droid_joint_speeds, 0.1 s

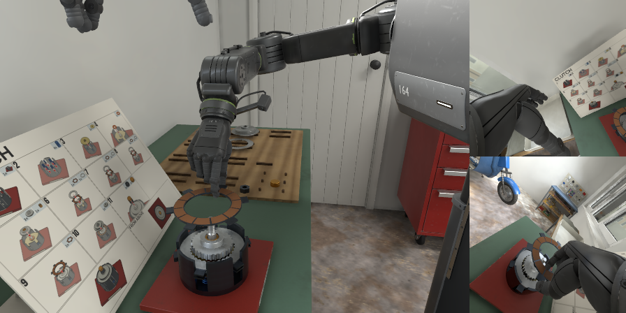R joints 79 28 -88 100 80 -52 0, 488 38 151, 0 0 -100, 31 95 0, 13, tips 12 21 104, 13 55 105, 6 37 53, -8 36 47, -18 35 43. L joints 144 48 -124 102 98 -67 49, 539 224 420, 0 0 -100, -100 0 0, 81, tips 13 10 103, 18 -89 104, 3 -90 105, -11 -90 102, -24 -88 86. Torso joints 792. Base. Camera 477 526 410, -4 -92 -38, -100 5 -3

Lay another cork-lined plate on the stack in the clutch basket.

[0.01, -0.06, -0.15, -0.10, 0.04, 0.06, -0.18, 1.00, 0.000, 0.000, 0.000, 0.000, 0.000, 0.000, 0.000, 0.000, 0.000, 0.000, 0.000, 0.000, 0.000, 0.000, 0.000, -0.01, 0.01, -0.01, 0.02, -0.02, 0.01, 0.01, 0.00, 0.000, 0.000, 0.000, 0.000, 0.000, 0.000, 0.000, 0.000, 0.000, 0.000, 0.000, 0.000, 0.000, 0.000, 0.000, 0.008, 0.000, 0.000, 0.00]
